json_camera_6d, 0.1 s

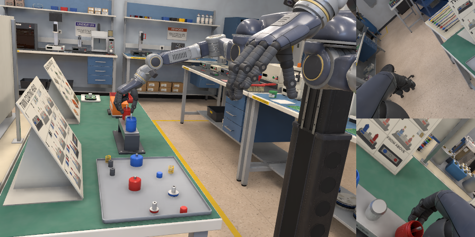R -219 -36 1365, -8 96 26, -93 2 -36, 25, tips 14 24 124, 24 65 126, 6 65 125, -10 42 57, -22 41 51. L 147 -47 560, -8 96 26, 96 0 28, 96, tips 15 12 123, 21 -106 124, 4 -106 125, -13 -107 122, -28 -104 102. Base. Camera 1314, 8 -96 -26
{"right": {"position": [-0.219, -0.036, 1.365], "rotation": [0.350, 0.269, -0.897, -0.933, 0.020, -0.358], "gripper": 0.025, "thumb": [0.014, 0.024, 0.124], "index": [0.024, 0.065, 0.126], "middle": [0.006, 0.065, 0.125], "ring": [-0.010, 0.042, 0.057], "little": [-0.022, 0.041, 0.051]}, "left": {"position": [0.147, -0.047, 0.560], "rotation": [-0.273, -0.267, 0.924, 0.959, 0.001, 0.284], "gripper": 0.096, "thumb": [0.015, 0.012, 0.123], "index": [0.021, -0.106, 0.124], "middle": [0.004, -0.106, 0.125], "ring": [-0.013, -0.107, 0.122], "little": [-0.028, -0.104, 0.102]}, "base": [0.000, 0.000, 0.000]}

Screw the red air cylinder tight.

{"right": {"position": [-0.217, -0.035, 1.365], "rotation": [0.114, 0.265, -0.958, -0.990, -0.045, -0.130], "gripper": 0.011, "thumb": [0.018, 0.037, 0.121], "index": [0.023, 0.056, 0.123], "middle": [0.006, 0.058, 0.123], "ring": [-0.011, 0.042, 0.057], "little": [-0.022, 0.042, 0.051]}, "left": {"position": [0.147, -0.047, 0.559], "rotation": [-0.274, -0.267, 0.924, 0.959, 0.001, 0.284], "gripper": 0.096, "thumb": [0.015, 0.012, 0.123], "index": [0.021, -0.106, 0.124], "middle": [0.004, -0.106, 0.125], "ring": [-0.013, -0.107, 0.122], "little": [-0.028, -0.104, 0.102]}, "base": [0.000, 0.000, 0.000]}
